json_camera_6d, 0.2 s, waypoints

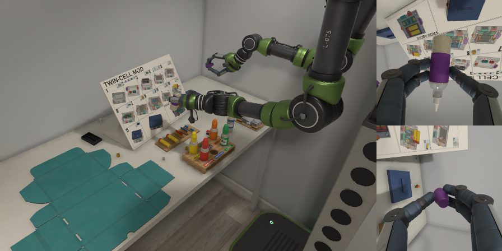R 106 -292 1314, -85 1 53, -23 -91 -35, 12, tips 0 -15 144, 12 14 145, -12 15 146. L -46 -113 1124, -51 -18 84, -86 5 -51, 25, tips 0 22 145, 12 -20 147, -12 -20 146. Base. Camera 1545, 3 -82 -57
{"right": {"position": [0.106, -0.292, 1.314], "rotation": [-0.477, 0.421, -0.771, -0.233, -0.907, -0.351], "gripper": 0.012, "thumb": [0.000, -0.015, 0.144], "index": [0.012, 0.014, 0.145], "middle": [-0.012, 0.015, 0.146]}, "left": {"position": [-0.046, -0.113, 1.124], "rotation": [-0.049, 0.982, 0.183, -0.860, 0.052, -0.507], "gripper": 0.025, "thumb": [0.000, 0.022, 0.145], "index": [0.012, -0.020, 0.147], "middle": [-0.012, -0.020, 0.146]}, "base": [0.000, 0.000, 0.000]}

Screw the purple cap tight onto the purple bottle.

{"right": {"position": [0.091, -0.282, 1.290], "rotation": [-0.049, 0.729, -0.682, -0.329, -0.657, -0.679], "gripper": 0.000, "thumb": [0.000, 0.001, 0.137], "index": [0.012, 0.002, 0.141], "middle": [-0.012, 0.001, 0.140]}, "left": {"position": [-0.047, -0.113, 1.123], "rotation": [-0.046, 0.982, 0.184, -0.861, 0.054, -0.505], "gripper": 0.010, "thumb": [0.000, 0.006, 0.140], "index": [0.012, -0.007, 0.142], "middle": [-0.012, -0.008, 0.142]}, "base": [0.000, 0.000, 0.000]}
